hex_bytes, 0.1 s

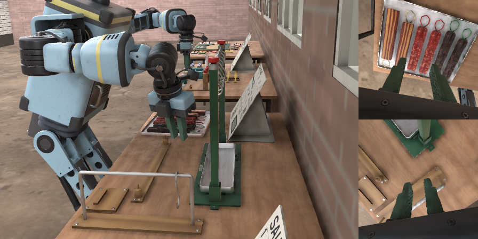R -14 330 966, 15 96 24, 81 2 -58, 20. L 28 302 1861, 0 100 1, -15 1 -99, 40. Base. Camera 576, -1 29 96, 100 4 0

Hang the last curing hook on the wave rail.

74184A80183C82B73CD14800800800800800800A30800800800
